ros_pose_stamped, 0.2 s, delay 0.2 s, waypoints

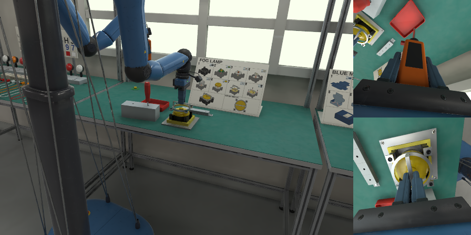R 429 -250 113, 0 1 -100, -99 -13 0, 7. L 529 23 322, 20 -19 -96, 71 70 1, 46. Base. Camera -693 -817 567, 81 43 -40, 48 -88 3
right_pose: {position: {x: 0.4287, y: -0.2504, z: 0.1135}, orientation: {x: -0.751, y: 0.660, z: 0.002, w: 0.002}}
right_gripper: {position: 0.0073}
left_pose: {position: {x: 0.5291, y: 0.0228, z: 0.3221}, orientation: {x: 0.383, y: 0.913, z: -0.049, w: 0.128}}
left_gripper: {position: 0.0464}
base: {forward: 0.0000, left: 0.0000, turn_left: 0.000}

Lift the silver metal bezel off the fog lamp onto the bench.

right_pose: {position: {x: 0.4289, y: -0.2504, z: 0.1252}, orientation: {x: -0.751, y: 0.660, z: 0.002, w: 0.002}}
right_gripper: {position: 0.0003}
left_pose: {position: {x: 0.5281, y: 0.0230, z: 0.3237}, orientation: {x: 0.389, y: 0.911, z: -0.050, w: 0.130}}
left_gripper: {position: 0.0366}
